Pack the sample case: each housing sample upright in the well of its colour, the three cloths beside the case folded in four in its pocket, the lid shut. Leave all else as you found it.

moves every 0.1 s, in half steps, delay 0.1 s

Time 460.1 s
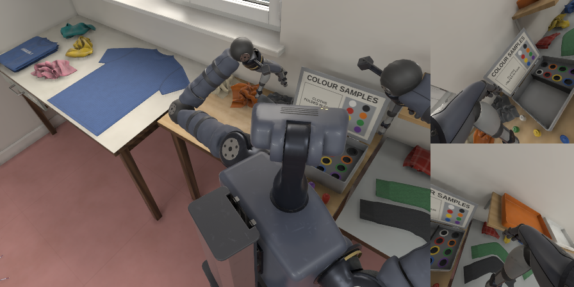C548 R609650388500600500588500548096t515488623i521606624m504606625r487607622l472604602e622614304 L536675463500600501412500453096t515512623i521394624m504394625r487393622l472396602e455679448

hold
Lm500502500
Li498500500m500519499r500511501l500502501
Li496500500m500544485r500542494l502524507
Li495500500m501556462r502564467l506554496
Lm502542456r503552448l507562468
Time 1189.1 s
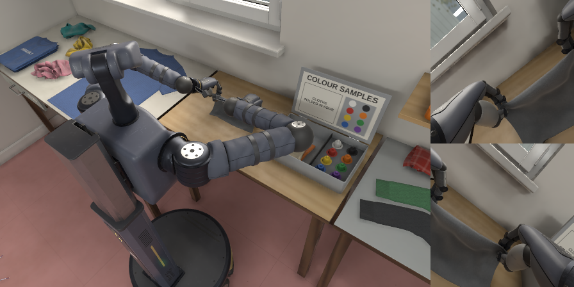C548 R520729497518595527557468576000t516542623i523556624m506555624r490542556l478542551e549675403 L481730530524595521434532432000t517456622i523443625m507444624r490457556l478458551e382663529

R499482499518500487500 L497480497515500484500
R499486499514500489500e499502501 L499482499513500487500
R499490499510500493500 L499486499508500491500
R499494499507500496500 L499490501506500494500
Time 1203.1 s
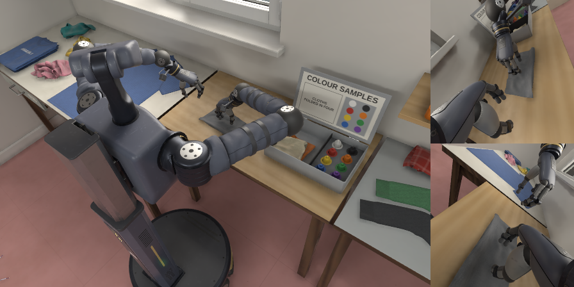C548 R491742499502600498428503570050t515514624i524579626m506579625r490540566l478539560e543670417 L453725528500600500400500509046t515484624i524423625m506423625r490459565l479461559e354654523

R497520503
R500518500
R500514500
R500510500
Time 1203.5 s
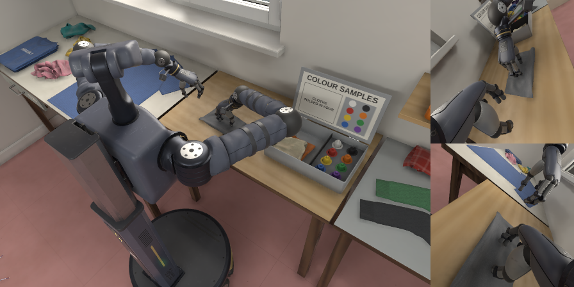C548 R491745499502600498428503570050t515514624i524579626m506579625r490540566l478539560e543672418 L453725528500600500400500509046t515484624i524423625m506423625r490459565l479461559e354654523

R500508500
hold
R501504499
Rt500501500i500499500
Rt500506500i500497500m500497500r500500499l501500499
R500504500t501511499i499494499m500495499r500500497l501500497
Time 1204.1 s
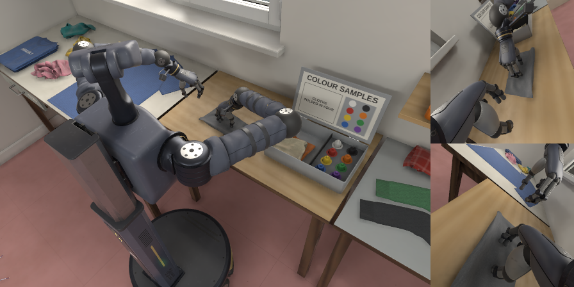C548 R490746499501600498428502570049t515514624i524579626m506579625r490540566l478539560e543674418 L453725527500600500400500509046t515484624i524423625m506423625r490459565l479461559e354654523

Rt501514498i499493499m500493499
Ri499493499m500494499r500500497
Rt500504500i500496500r500500497l500500498
Rm500498500
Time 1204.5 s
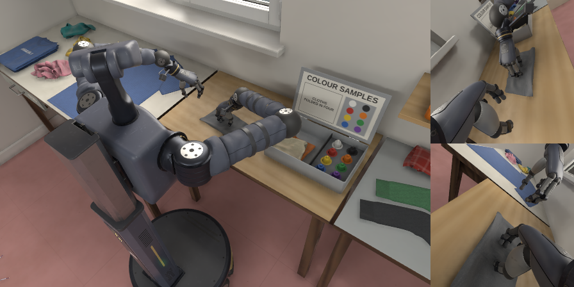C548 R490747499501600498428502570030t516528623i523572625m506573624r491540564l479539557e542674418 L453725528500600500400500509046t515484624i524423625m506423625r490459565l479461559e354654523

R500502500t499497501m500500501r500500499
Rt499494501i501502501m500502501r500500502l500500502
Rt499492501i501503501m500503501l500500503
Ri501504501
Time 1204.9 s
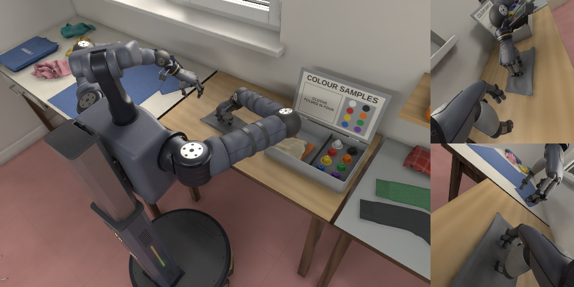C548 R490747499501600498429502570031t515525624i523571625m506571625r491540563l479539556e542674418 L453725528500600500400500509046t515484624i524423625m506423625r490459565l479461559e354654523

Ri500504500m500503501r500500502l500500502
R500504500499500499500i500504500
Ri500504500l500500501
Ri500504501m500503501r499501501
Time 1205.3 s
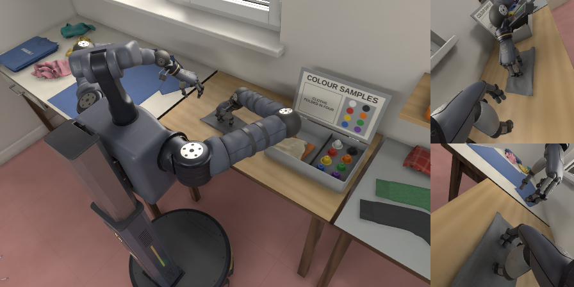C548 R490747499502600498429503570038t515520625i523573625m506573625r491540565l479539559e542674418 L453725527500600500400500509046t515484624i524423625m506423625r490459565l479461559e354654523

Rt500502500i500502501m500501501
Rt501506499i500499500m500499500
Rt501511498i500496499m500496499r500500497l500500498
Rt501511498i500495499m500495499l501500497
R500504500t501509498i500495499m500495499 L500500500
Rt501510497i499493499m500494498r500500497l501501498
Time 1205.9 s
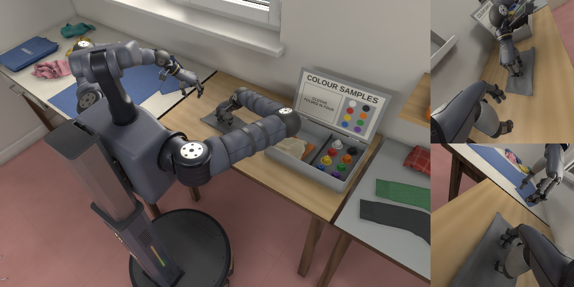C548 R490747500502600498429503570024t516531623i523570625m506570624r490540563l479539557e542674418 L453725528500600500400500509046t515484624i524423625m506423625r490459565l479461559e354654523

R500502500t501510497i499493499m500494498l501500498
Rt500507498m500495499r500500497l500500498
Rt500501500i500498500r500500497l500500498
Rt499498502m500499501l500500498
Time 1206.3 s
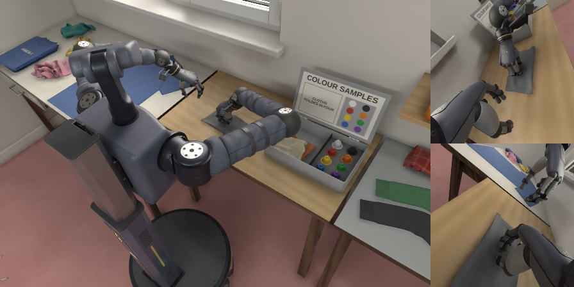C548 R490747500502600498429503570008t517540620i522563623m506563623r490540560l479540555e542674418 L453725528500600500400500509046t515484624i524423625m506423625r490459565l479461559e353654523

Rt499497502m500500501r500501497l500501498
Rt500499501i500499501m500499501l500501498
R499500501t500502500i500498500m500498500
Rt500504499i500497500m500497500r500501499l500501499
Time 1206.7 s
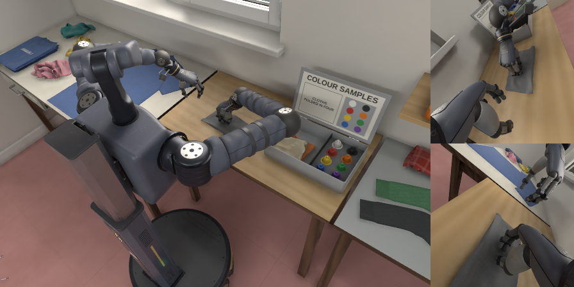C548 R490747500502600498429503570010t516538622i523563624m506562624r490541557l478541552e542674418 L453725528500600500400500509046t515484624i524423625m506423625r490459565l479461559e353654523

Rt500508498i500495499m500496499r500502499
R500500500t500505499i500497500l500501499
Rt499489504i501503502m500504502r500499510l501498508
Rt499486504i501506502r500498510
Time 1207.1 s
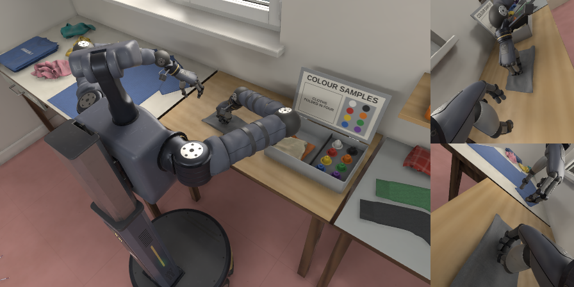C548 R490747500502600498429503570000t516544620i523559624m506559623r490542556l478542551e542674419 L453725528500600500400500509046t515484624i524423625m506423625r490459565l479461559e353654523

Ri502506502
Ri501505502l500500502
Ri501504501
Ri501504501m500501500
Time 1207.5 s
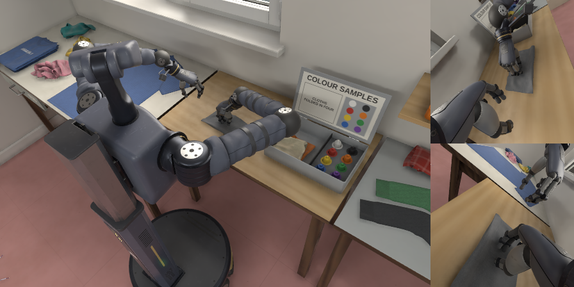C548 R490746500502600498429503570017t515531624i524563626m506563625r490540566l479539559e542673418 L453725527500600500400500509046t515484624i524423625m506423625r490459565l479461559e354654523

hold
R500500500
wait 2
Ri500502500
hold
R500498500501500501500t500499500
R500494500504500504500i499502500
R503490497506500506500t500497500i499503500m500503500
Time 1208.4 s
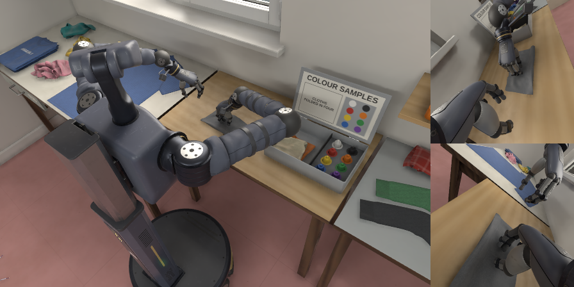C548 R490746500501600498428502570020t515530624i524566626m506564625r490540566l479539559e542674418 L453725528500600500400500509046t515484624i524423625m506423625r490459565l479461559e353654523

R506490497i500501499
R508490497t500495500i500503499m500505500
R508492497i500502500m500504500
R508494494t500494500i500505500m500506500
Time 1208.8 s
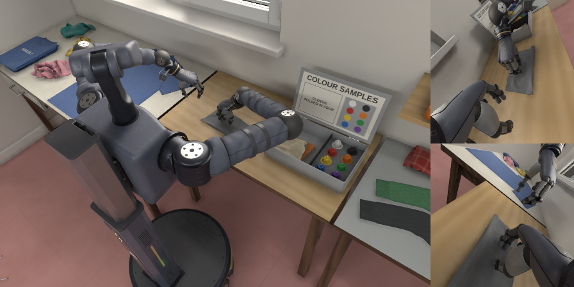C548 R491744499499600501428499570027t515526624i524569625m506568625r490540566l479539559e543674416 L453725528500600500400500509046t515484624i524423625m506423625r490459565l479461559e353654523

R510496493
R510500493t500494500i500505500m500506500
R508502494
R504504496t500494500i500505500m500505500
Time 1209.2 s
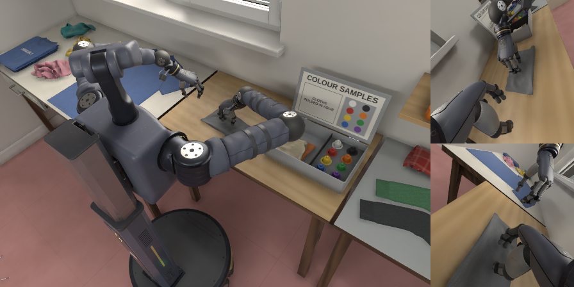C548 R493744498499600500429499570039t515520624i524574625m506574625r490540566l479539559e544674414 L453725527500600500400500509046t515484624i524423625m506423625r490459565l479461559e353654523

R501504499
R500506500t500496500i500504500m500503500
R500508500i500502500
R500510500
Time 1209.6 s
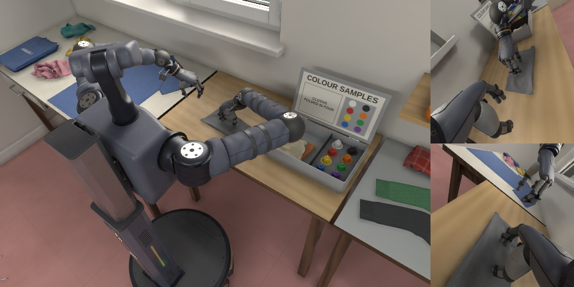C548 R494745498499600500428499570049t515515624i524579625m506579625r490540566l479539559e545674413 L453725528500600500400500509046t515484624i524423625m506423625r490459565l479461559e353654523

R500510500
R500510500
R500508500
hold
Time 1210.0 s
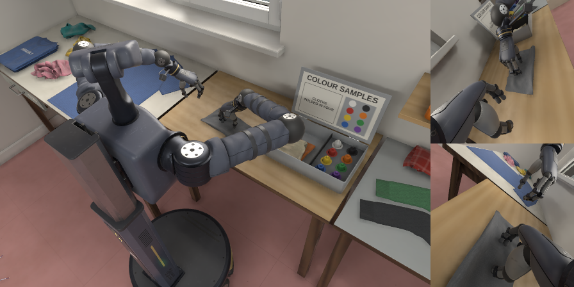C548 R494747498499600501429499570050t515514624i524579625m506579625r490540566l479539559e544676414 L453725527500600500400500509046t515484624i524423625m506423625r490459565l479461559e353654523

R501506499
Rt500501500
Rt501507500i500497500m500497500r500500499
Rt501513499i499494500m500494499r500500497l500500497
Rt501518497i499491499m500492498
Rt501517497i499492499m500492498r500500497l501500497
